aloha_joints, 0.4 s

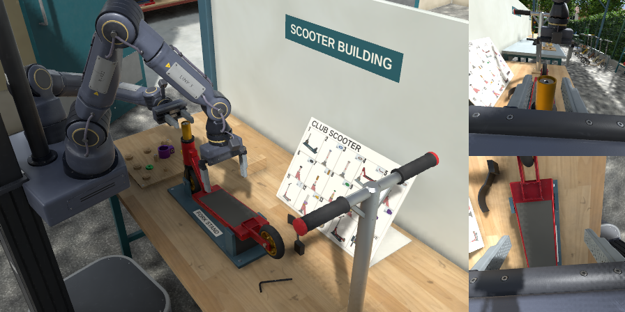R joints 38 14 -8 113 -29 38 -106, 290 -499 961, -2 -12 -99, -99 17 0, 110. L joints 29 106 69 102 -33 21 99, 369 -209 1008, -17 -99 1, -99 17 0, 43. Torso joints 579. Base. Camera -388 -1318 1723, 55 63 -54, 73 -68 -5
[0.508, 1.854, 1.212, 1.773, -0.583, 0.366, 1.735, 0.39, 0.666, 0.241, -0.145, 1.968, -0.501, 0.665, -1.843, 1.00, 0.579, 0.000, 0.000, 0.000]

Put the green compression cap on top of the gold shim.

[0.594, 1.654, 1.188, 1.906, -0.537, 0.339, 1.816, 0.39, 0.666, 0.241, -0.145, 1.968, -0.501, 0.665, -1.844, 1.00, 0.579, 0.000, 0.000, 0.000]
